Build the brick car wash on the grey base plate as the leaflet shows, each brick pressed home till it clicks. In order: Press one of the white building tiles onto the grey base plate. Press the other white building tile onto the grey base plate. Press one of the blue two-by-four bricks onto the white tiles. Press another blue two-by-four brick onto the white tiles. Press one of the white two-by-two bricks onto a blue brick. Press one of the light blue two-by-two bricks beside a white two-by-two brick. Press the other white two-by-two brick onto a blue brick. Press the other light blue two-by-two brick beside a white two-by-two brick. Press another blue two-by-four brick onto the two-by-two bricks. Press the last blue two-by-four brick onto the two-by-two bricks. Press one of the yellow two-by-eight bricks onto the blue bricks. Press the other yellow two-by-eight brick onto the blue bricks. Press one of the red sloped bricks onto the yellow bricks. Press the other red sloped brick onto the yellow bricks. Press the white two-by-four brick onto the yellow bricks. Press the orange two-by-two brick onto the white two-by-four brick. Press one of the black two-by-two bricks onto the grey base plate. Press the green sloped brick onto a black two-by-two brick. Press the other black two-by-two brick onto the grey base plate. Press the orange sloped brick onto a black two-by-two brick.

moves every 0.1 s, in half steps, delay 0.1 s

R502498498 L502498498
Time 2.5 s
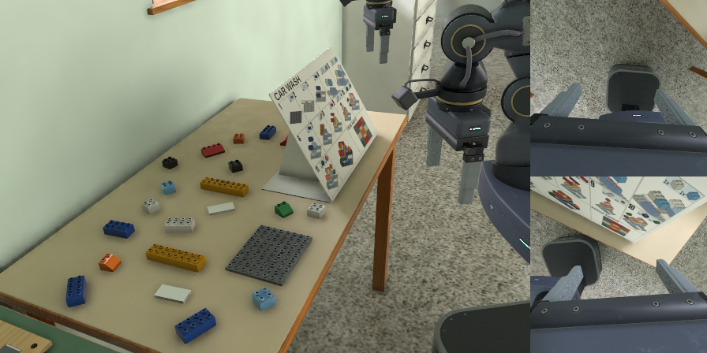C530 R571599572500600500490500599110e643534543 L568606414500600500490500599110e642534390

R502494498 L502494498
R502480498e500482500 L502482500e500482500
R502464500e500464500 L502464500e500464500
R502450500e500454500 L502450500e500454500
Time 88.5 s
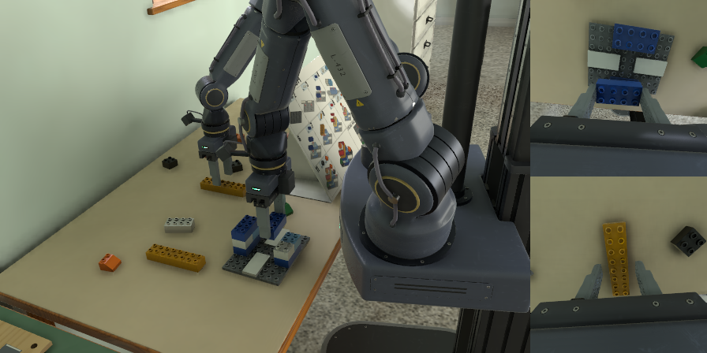C530 R464656516500600500544500590049e513538532 L500643442500600500544500590063e514516406

L524526505500504500500
L508518502
L502508500
L500502498
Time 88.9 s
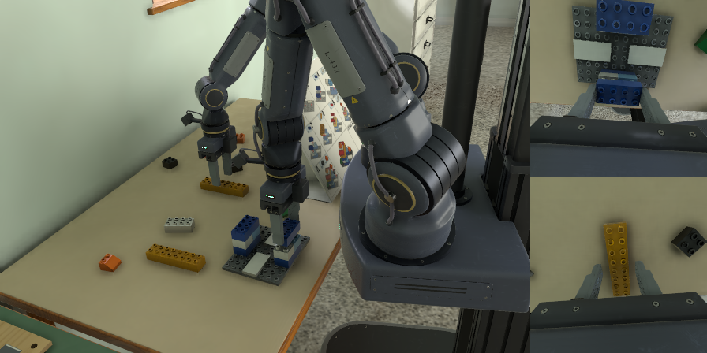C530 R464656516500600500544500590049e513538532 L503647443500600500545500589063e513518412

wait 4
L500500500
R500498498 L500500498
L500500498
hold
hold
L502502498
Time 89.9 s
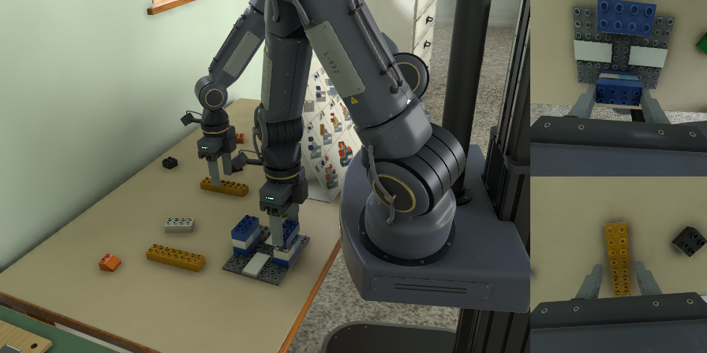C530 R464656516500600500544500590049e513538532 L502648443500600500545500589063e512518412

L505506497498502498500
L503510496
L501512496
L503506496
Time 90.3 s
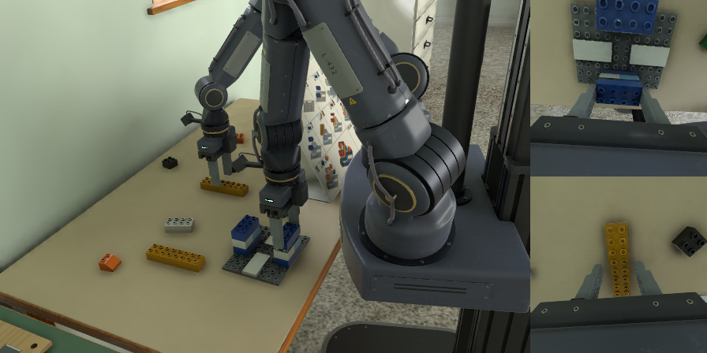C530 R464656516500600500544500590049e513538532 L503650442501600499546500589063e511519413

L507500497
L504500501
L501500504
L498500502
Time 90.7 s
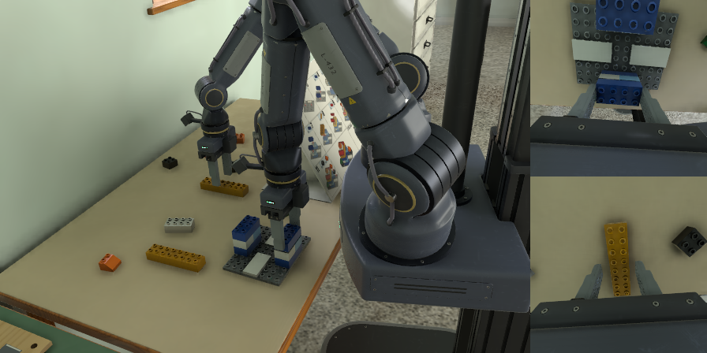C530 R464656516500600500544500590049e513538532 L503650442501600499546500589063e511519414

L499502496
L499508494
L503514496
L502522498
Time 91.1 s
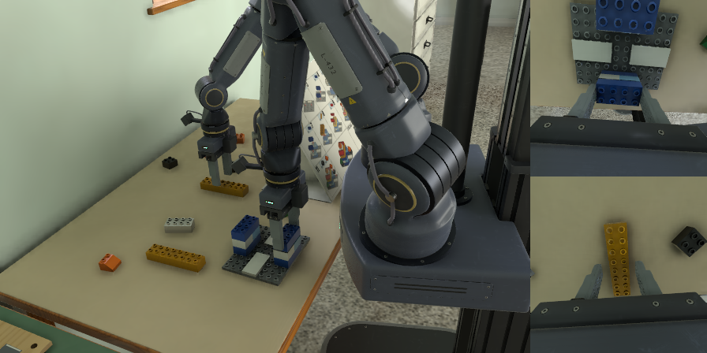C530 R464656516500600500544500590049e512538532 L503650442501600499546500589063e510519414

L502526498
hold
hold
L502512498
R502498498 L502504498
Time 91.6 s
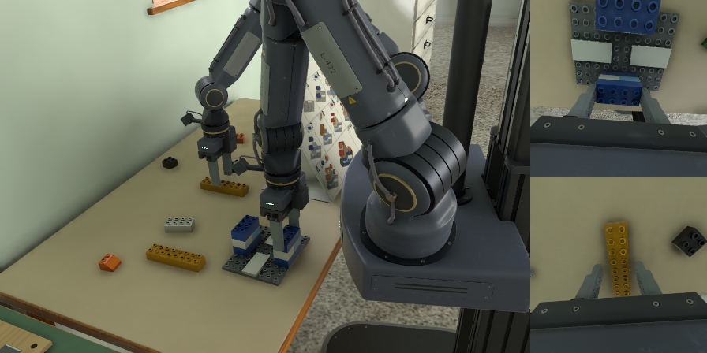C530 R464656516500600500544500590049e512538532 L503650442501600499546500589063e510519414

L502502498
hold
hold
hold
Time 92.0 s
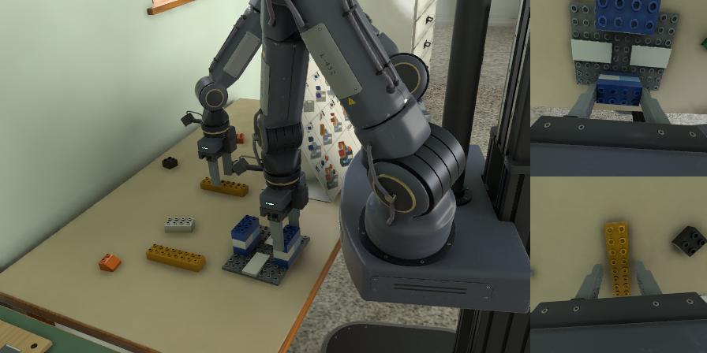C530 R464656516500600500544500590049e513538532 L503650442501600499546500589063e510519414

R502512500
R504526501
R504528501 L502500498
R502522500
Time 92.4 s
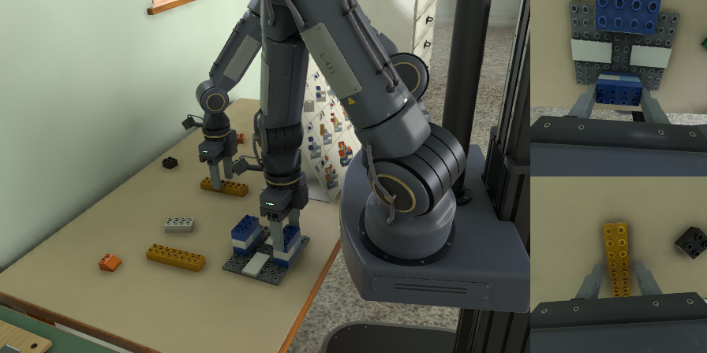C530 R464660516500600500544500590049e510540531 L503650442501600499546500589063e510519414

R502512498
R502506498500500500460 L502500498500500500511
R502502498500500500460
R500500500500500500460
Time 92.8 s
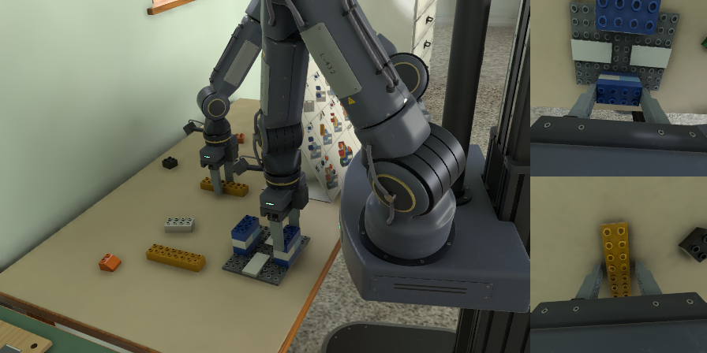C530 R464662516500600500543500590040e509541531 L503650442501600499546500589063e511519414

R502498500500500500460
hold
hold
L500496498
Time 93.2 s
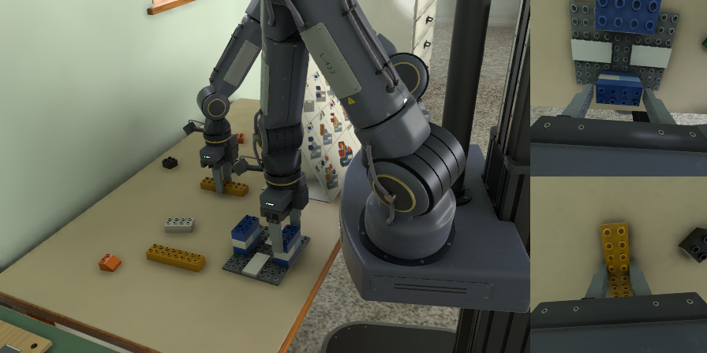C530 R464662516500600500543500590031e509541531 L503651442501600499546500589074e510519415

L498480500
R501496496 L492458500
R505486485 L471434503500498500500
R512472470e512482490 L446422504500498500468
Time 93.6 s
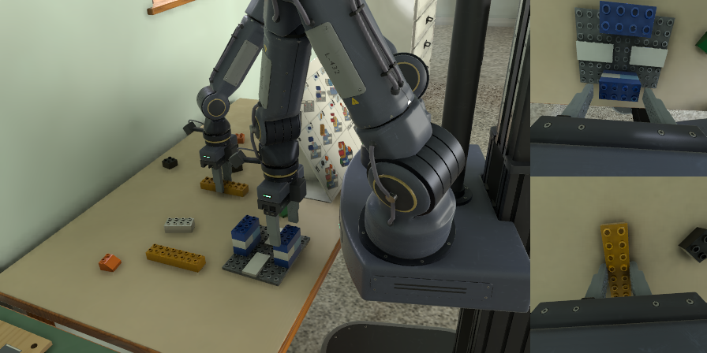C530 R464661515500600500544500590031e510540531 L500643442501600499546500589074e514516406

R521462445e517472477 L422422503500498500500
R529458422e517466463 L403428506500498500500
R535458405500502500500e516464450 L391440505500496500500
R538460397e515466446 L387452507
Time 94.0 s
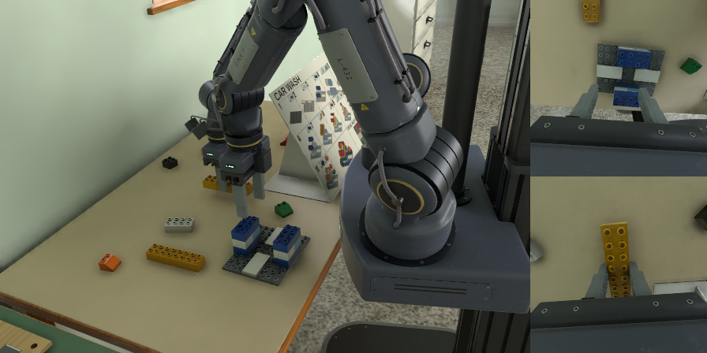C530 R470653500500600500544500590031e514533524 L481628444501600500544500590045e515516397

R541462392e513470443 L382462508500498502500
R541466394e513476443 L382470508500496502500
R541468394e511480443 L387480507
R541470392500502500500e511484441 L397490507502498502500
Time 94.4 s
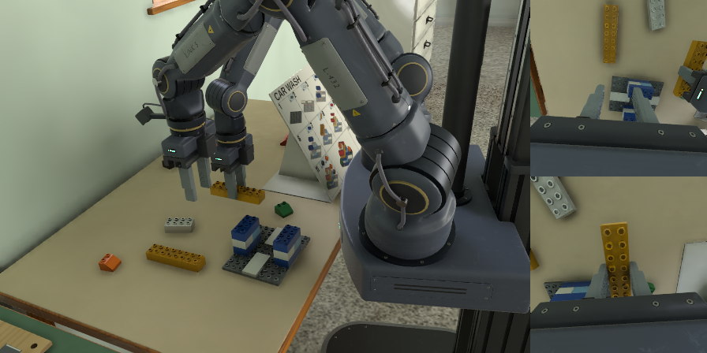C530 R478646478500600500544500590031e517527511 L456621445501600499542500591042e506522401

R542472390 L420504505502498502500
R541476392 L447516502
R539480395 L475518503
R536488407 L493514503
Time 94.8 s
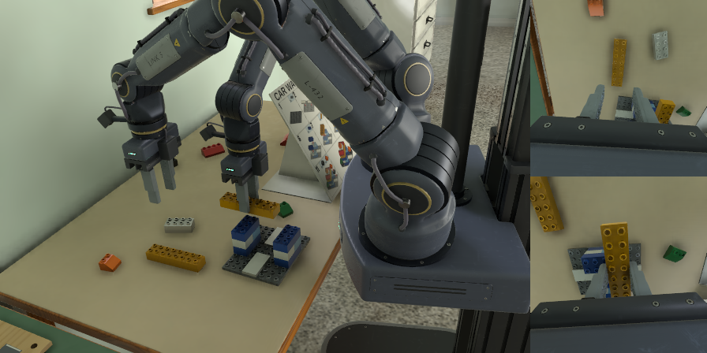C530 R486641455500600500545500589031e519525498 L443623446501600500541500591042e498527404

R528500428 L502506500
R520510451 L502502500
R511514476498502500500 L502500500
R503512493
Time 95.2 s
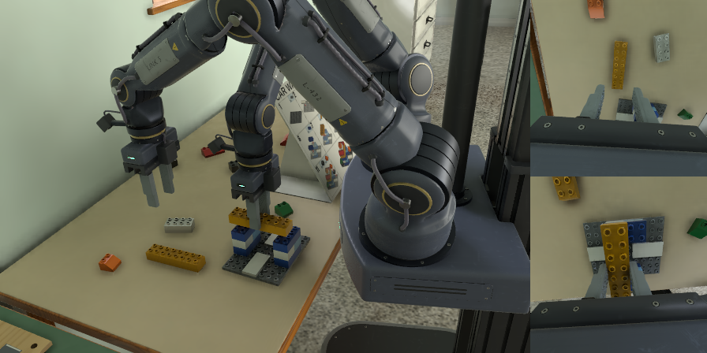C530 R490642444500600500546500589031e519526489 L443625446500600500541500591042e498527404

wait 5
R502500500
L502498502
hold
hold
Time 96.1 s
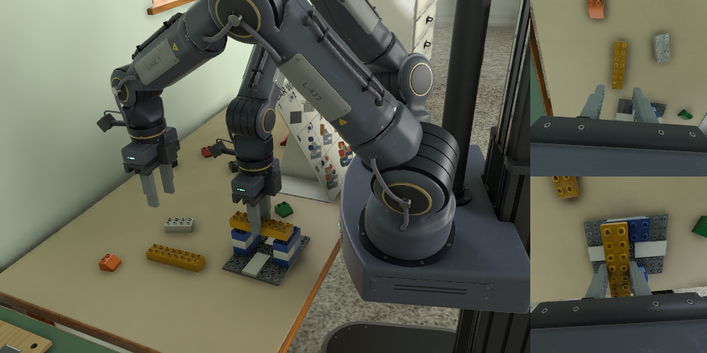C530 R490643444500600500546500589031e518527489 L443624446500600500541500591042e498527404

hold
R502502502
R502506502
R502510502
R502512502
R504508501
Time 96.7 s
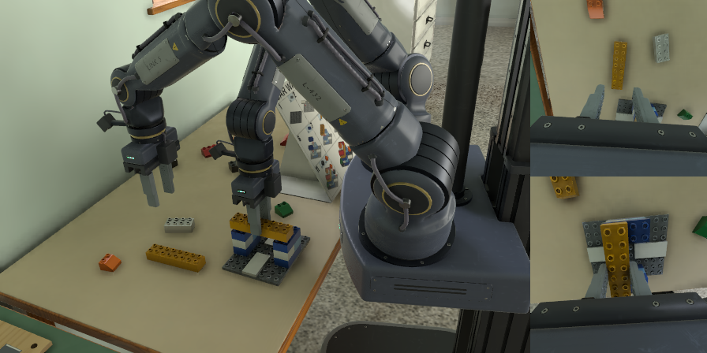C530 R490645444500600500546500589031e518528488 L443625446500600500541500591042e498527404

R506502499
R506500501
R501500506
R499500504
